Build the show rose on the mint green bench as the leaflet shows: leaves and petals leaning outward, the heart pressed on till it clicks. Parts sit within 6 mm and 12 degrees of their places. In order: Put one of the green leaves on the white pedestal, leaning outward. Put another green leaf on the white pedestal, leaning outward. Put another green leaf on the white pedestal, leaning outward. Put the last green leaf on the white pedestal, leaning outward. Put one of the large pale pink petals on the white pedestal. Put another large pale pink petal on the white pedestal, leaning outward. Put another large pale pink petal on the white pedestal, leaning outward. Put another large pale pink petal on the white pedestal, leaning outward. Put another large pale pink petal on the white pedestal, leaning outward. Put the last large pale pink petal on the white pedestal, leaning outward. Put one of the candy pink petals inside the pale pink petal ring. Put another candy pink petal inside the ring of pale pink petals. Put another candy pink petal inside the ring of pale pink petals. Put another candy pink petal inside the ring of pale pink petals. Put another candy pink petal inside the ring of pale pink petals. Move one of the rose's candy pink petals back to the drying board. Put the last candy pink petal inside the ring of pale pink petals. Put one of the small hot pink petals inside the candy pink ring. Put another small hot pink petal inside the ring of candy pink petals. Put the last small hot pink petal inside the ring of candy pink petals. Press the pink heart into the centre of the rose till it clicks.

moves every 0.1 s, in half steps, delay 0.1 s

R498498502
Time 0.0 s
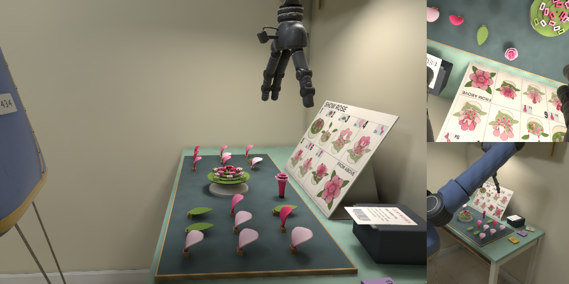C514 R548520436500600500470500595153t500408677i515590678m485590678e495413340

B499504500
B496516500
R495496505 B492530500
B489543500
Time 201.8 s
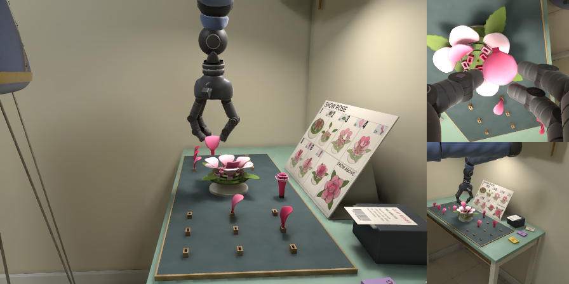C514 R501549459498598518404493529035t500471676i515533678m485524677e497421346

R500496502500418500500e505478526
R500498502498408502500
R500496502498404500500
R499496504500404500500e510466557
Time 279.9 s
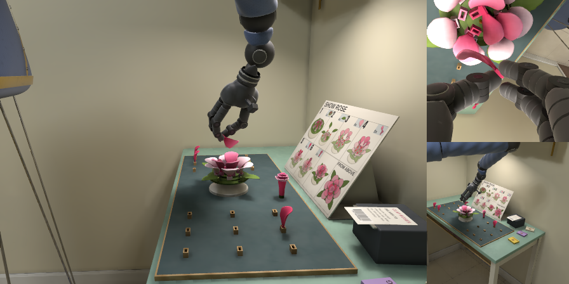C514 R507549469465588533412480457000t500493674i515509676m485513678e498414354

R469498551474482486500e516492610
R467502548475482484500
R467500550477482485500
R465500548477482483500
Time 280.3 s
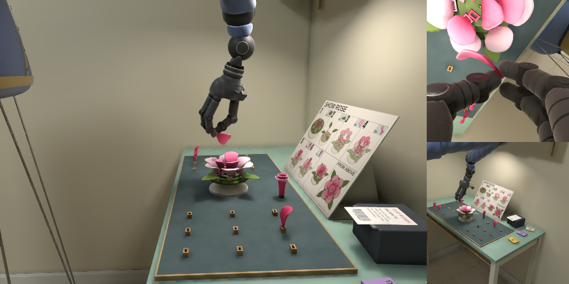C514 R501549478471595512415481450000t500493674i515509676m485513678e501409377

R467500550477482483500
R467500550477482481500
R467502548477484481500
R465506548478484479500
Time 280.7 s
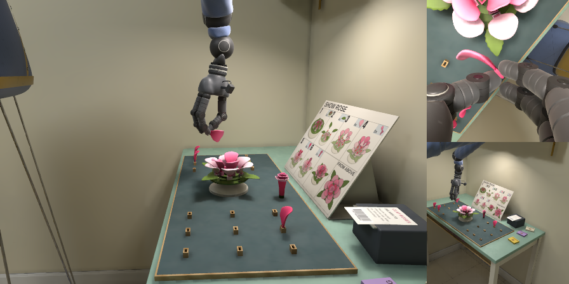C514 R495550488483598493420482442000t500493674i515509676m485513678e500404403

R468514544480484479500e468492630
R472530535482484480500e465506625
R479550524482486480500
R487566512484488480500
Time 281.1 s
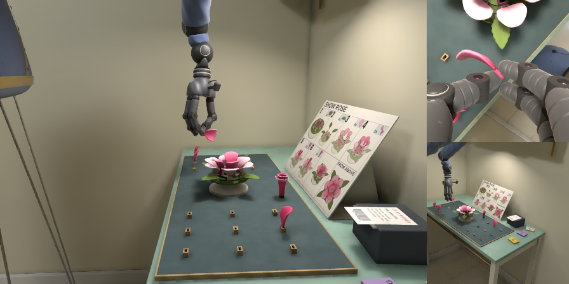C514 R489554496499597478425484436000t500493674i515509676m485513678e493402431

R493574505485490483500
R495574503487492483500
R493574503489492483500e489590551
R493570503493492486500
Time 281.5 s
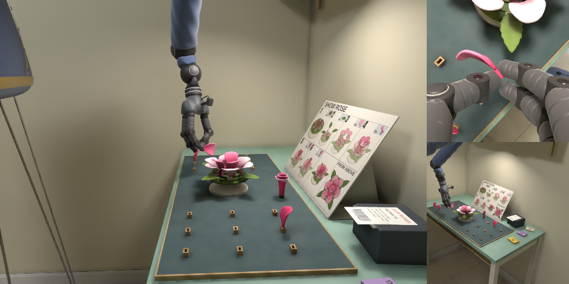C514 R488569498513594467428486432000t500493674i515509676m485513678e488413450

R494566499494494491500
R496548499
R498530500499500496500
R498514502
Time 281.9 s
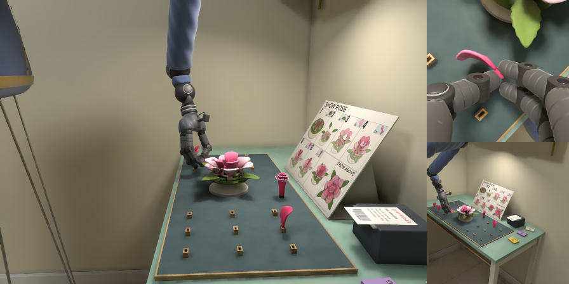C514 R488583498520591463430487430000t500493674i515509676m485513678e486427456

R498506502
hold
hold
hold
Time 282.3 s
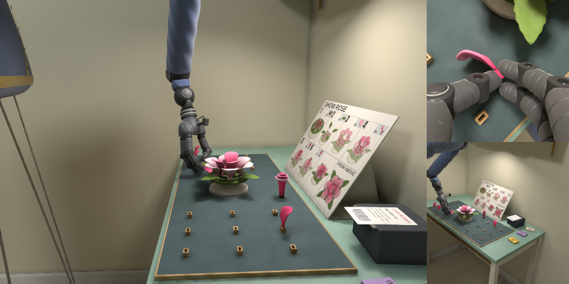C514 R488586498521591463430488430000t500493674i515509676m485513678e486429457

hold
R498498500
hold
R498498500
R498498500
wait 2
R498500500
R498502500
R498504502
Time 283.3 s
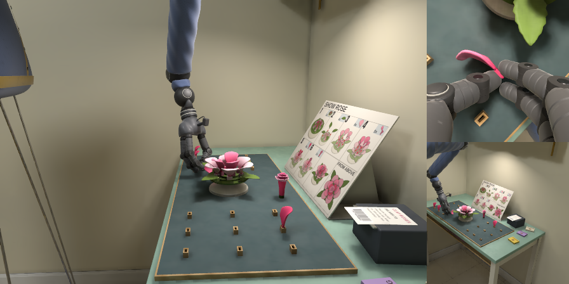C514 R488586498521591463430488430000t500493674i515509676m485513678e486429457

R498504502
hold
hold
hold
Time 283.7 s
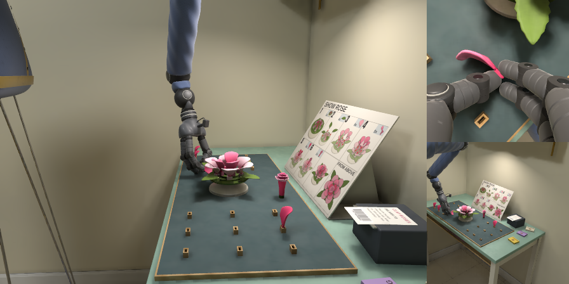C514 R488587498521591463430488430000t500493674i515509676m485513678e486430457

Rt500493503i500502500
hold
Rt500493503i500502500
Rt500497501i500502500
Rt500501500i500503500
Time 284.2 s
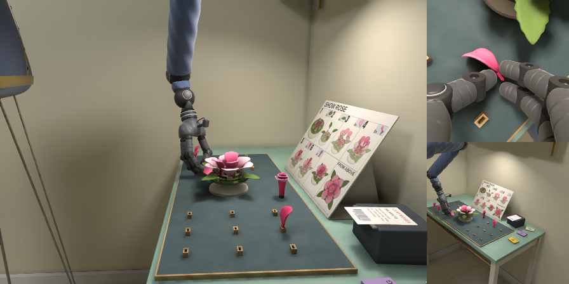C514 R488587498521591463430488430003t500487677i515511676m485513678e486430457

Ri500504501
Ri500504501
Ri500505501
Ri500504501
hold
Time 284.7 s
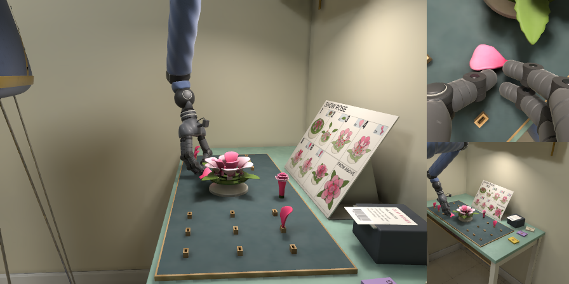C514 R488587498521591463430488430005t500488677i515516677m485513678e486430457

hold
R496498501
R493496503
R489496502
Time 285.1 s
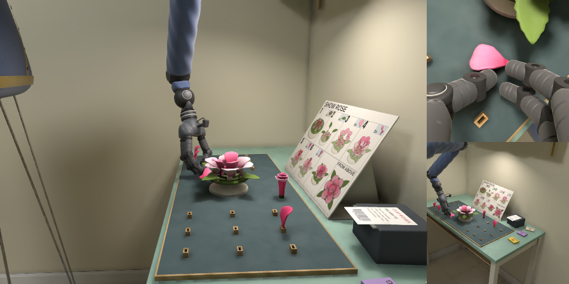C514 R488587498521591463430488430006t500488677i515518678m485513678e486430457

R487496503
R485494505
R483488504502500502500
R482476506505500505500
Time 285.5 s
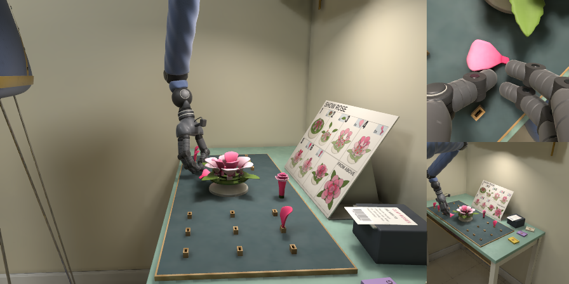C514 R485586498521591464430488430006t500488677i515518678m485513678e485430458

R482464506509500508500
R489450506514498511500
R493442503520498512500
R498442498520498510500
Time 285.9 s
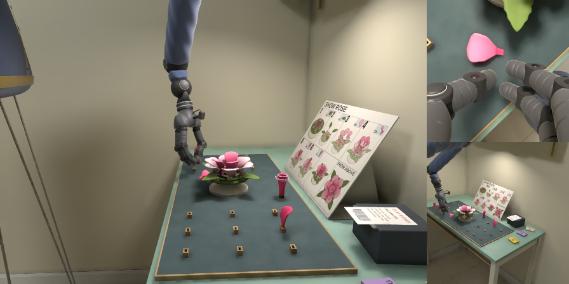C514 R483578500516595472431490428006t500488677i515518678m485513678e489424451

R502448498520498510500e527458422
R502462498515498507500e519470441
R500476500509498504500
R497488503
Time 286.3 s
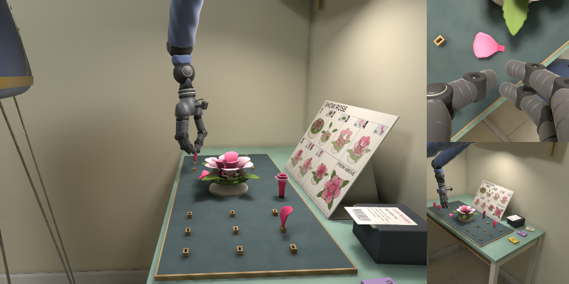C514 R483569500511598484433495426006t500488677i515518678m485513678e494414435

hold
hold
hold
R498486500502500502500t500489500i500503500m500508500
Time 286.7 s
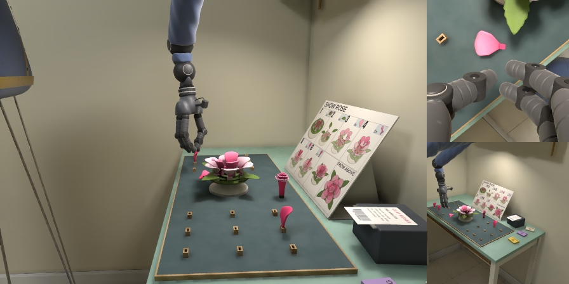C514 R483568500510598485433496426006t500488677i515518678m485513678e495414433

R500468500503502503500t500481500i500511500m500517500
R504446499505512503500t500479499i500515500m500520500
R506436499505524503500m500514500
R516450499500546500500t500493500
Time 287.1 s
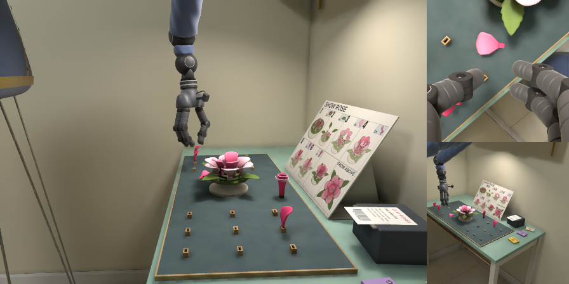C514 R484560499507599488429497430038t500469677i515529678m485529678e496410428

R524474503492566498500t500498500e501512504
R528492502486574497500m500501500e500526518
R528496504486574499500e500534518
R529498500485574501500e501536515
